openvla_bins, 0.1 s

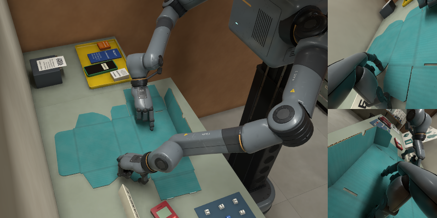R -70 37 1331, -5 73 69, 23 68 -70, 68, tips 17 -13 121, 28 100 125, 6 43 75, -13 40 67. L -114 226 1143, -20 72 67, 88 43 -20, 37, tips 15 -9 113, 27 -82 114, 6 -44 75, -13 -40 66. Base. Camera 979, 5 -71 -70

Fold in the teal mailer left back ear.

128 128 128 128 128 128 140 128 128 128 128 128 128 128 128 128 128 128 128 128 127 127 128 128 128 92 129 127 128 128 128 128 128 128 128 128 128 128 128 128 128
